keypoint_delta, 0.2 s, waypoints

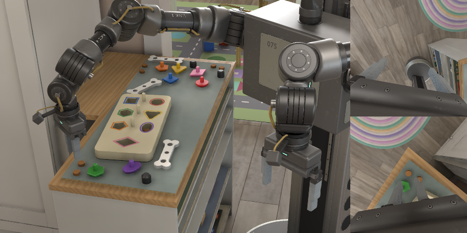R -328 932 1408, 1 100 0, -56 0 83, 31. L 211 766 979, 0 100 0, -67 0 75, 110. Base. Camera 1024, -2 51 86, 100 4 0

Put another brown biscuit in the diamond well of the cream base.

R498531500497500498501500500 L500500501 B500500500
